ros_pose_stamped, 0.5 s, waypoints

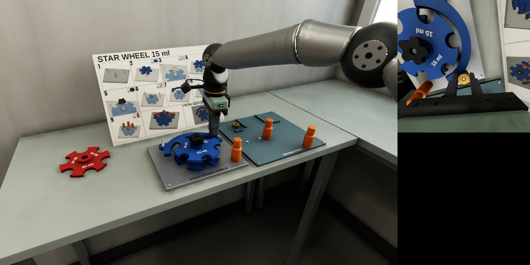R 740 -104 51, 0 0 -100, 84 -55 0, 27. Base. Camera 336 399 422, 58 -63 -51, -73 -68 0
pose: {position: {x: 0.7400, y: -0.1036, z: 0.0507}, orientation: {x: 0.880, y: 0.475, z: 0.002, w: 0.001}}
gripper: {position: 0.0265}
base: {forward: 0.0000, left: 0.0000, turn_left: 0.000}

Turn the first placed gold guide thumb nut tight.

pose: {position: {x: 0.7391, y: -0.1031, z: 0.0506}, orientation: {x: 0.999, y: -0.053, z: 0.000, w: 0.001}}
gripper: {position: 0.0000}
base: {forward: -0.0002, left: 0.0001, turn_left: 0.000}
